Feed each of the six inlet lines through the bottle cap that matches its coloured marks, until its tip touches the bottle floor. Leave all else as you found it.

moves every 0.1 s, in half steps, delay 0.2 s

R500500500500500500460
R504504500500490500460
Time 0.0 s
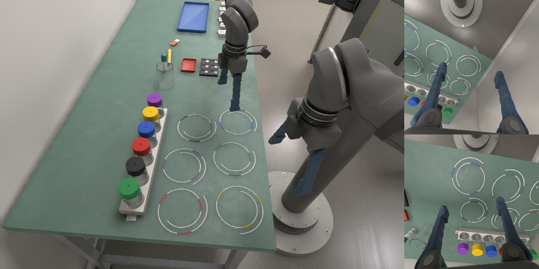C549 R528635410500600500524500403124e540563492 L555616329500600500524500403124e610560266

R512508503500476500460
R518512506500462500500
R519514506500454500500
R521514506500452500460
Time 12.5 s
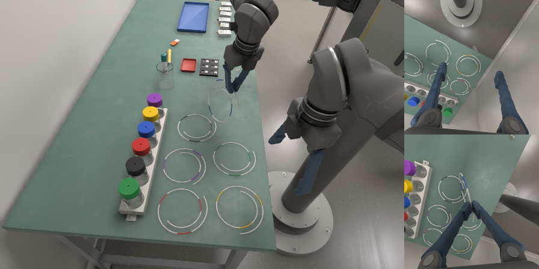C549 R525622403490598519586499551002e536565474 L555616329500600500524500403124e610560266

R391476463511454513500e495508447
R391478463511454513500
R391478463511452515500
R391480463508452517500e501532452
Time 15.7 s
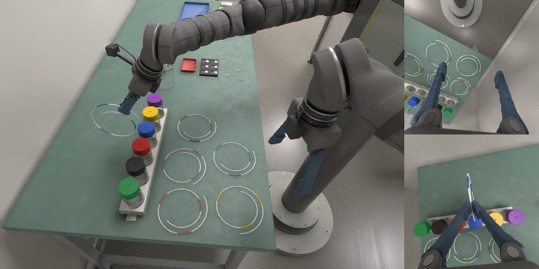C549 R447626381449586503507500600001e539580438 L555616329500600500524500403124e610560266

hold
hold
hold
R504504500
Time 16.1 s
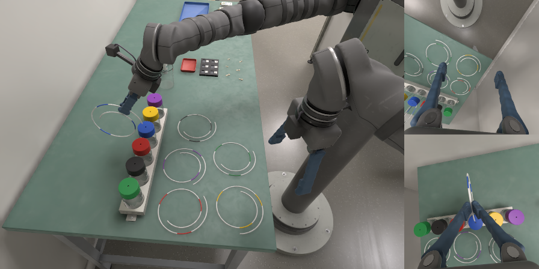C549 R447626381449586503507500600001e539580438 L555616329500600500524500403124e610560266

R506510501
R508514501
R508516501
R506514501
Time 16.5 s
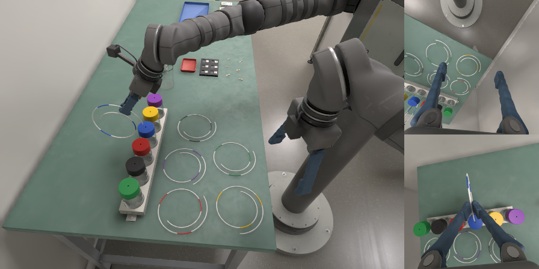C549 R448628381448586504507500600001e539581439 L555616329500600500524500403124e610560266

R504512500
R500512500
R500512500
R502514500
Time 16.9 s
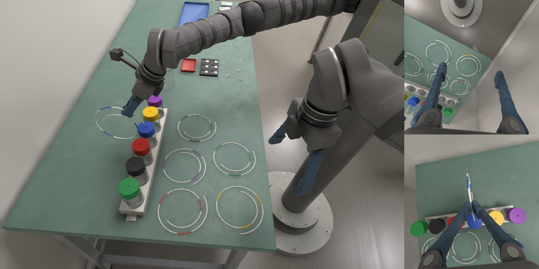C549 R449630381448586504507500600001e539583440 L555616329500600500524500403124e610560266

R502514500
R502510500
hold
hold
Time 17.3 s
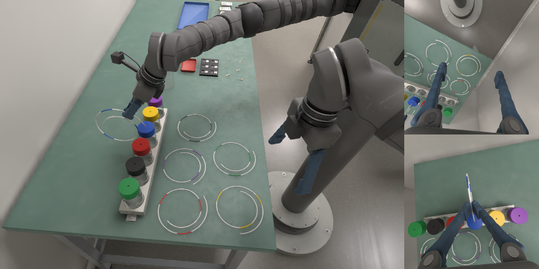C549 R449632381449586504507500600001e539584440 L555616329500600500524500403124e610560266

hold
R506504499501500508500
R512508499502500518500
R518510498501500526500
R520512498501500528500
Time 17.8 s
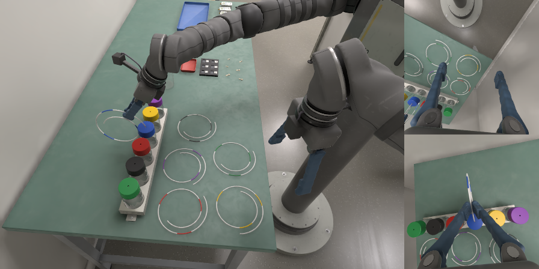C549 R450633381445584504507500600001e539586442 L555616329500600500524500403124e610560266

R520518498503500532500
R520526500504500537500
R518530498504500541500
R518532498502500540500
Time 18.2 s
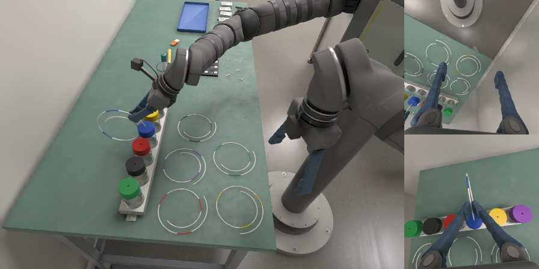C549 R453635381431572505507500600001e540594450 L555616329500600500524500403124e610560266

R514524497501500530500
R508516499500500520511
hold
hold
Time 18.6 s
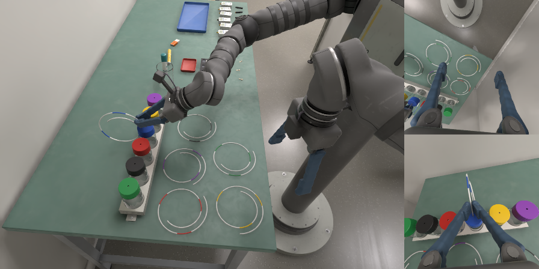C549 R456640381418556506507500600001e541600454 L555616329500600500524500403124e610560266

hold
hold
hold
R500498500500500498500
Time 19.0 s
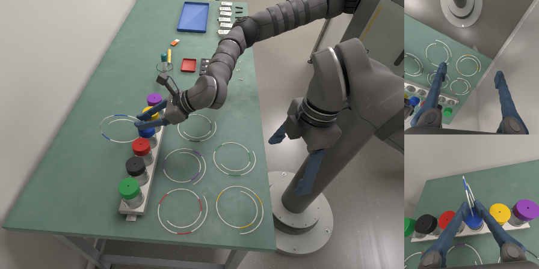C549 R456640381417556506507500600013e542601454 L555616329500600500524500403124e610560266

R496488500501500488500
R492476501500500476500
R482468500497500466500
R476470502496500461500
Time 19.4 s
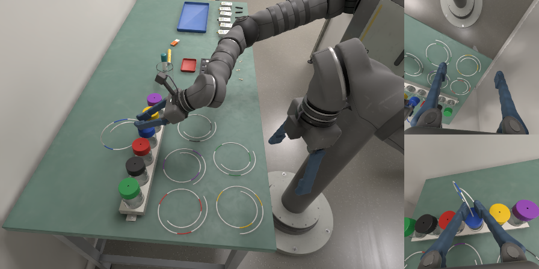C549 R455638381422562506507499600013e541599453 L555616329500600500524500403124e610560266

R470476503496500459500
R466480503496500457500
R464482502496500457500
R464486500496500459500
